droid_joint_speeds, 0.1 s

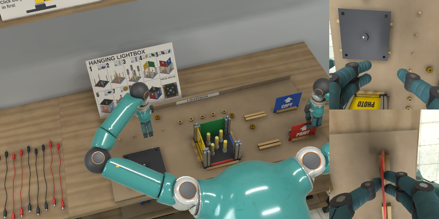R joints 139 121 -101 130 -75 92 36, 350 -393 117, 0 1 -100, -100 -1 0, 0, tips 0 -10 146, 12 7 147, -12 7 147. L joints 135 93 -84 109 -67 99 48, 455 304 207, 0 0 -100, 100 1 0, 40, tips 0 29 146, 12 -28 146, -12 -28 147. Torso joints 362. Base. Camera -558 350 1549, 63 -8 -77, -22 -97 -8

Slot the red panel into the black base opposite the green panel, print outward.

[0.10, -0.03, 0.25, -0.10, 0.21, 0.29, 0.01, 1.00, 0.000, 0.041, -0.023, 0.000, -0.029, -0.013, 0.000, -0.030, -0.012, 0.00, 0.00, 0.00, 0.00, 0.00, 0.00, 0.00, 0.68, 0.000, 0.000, 0.000, 0.000, 0.000, 0.000, 0.000, 0.000, 0.000, 0.000, 0.000, 0.000, 0.00]
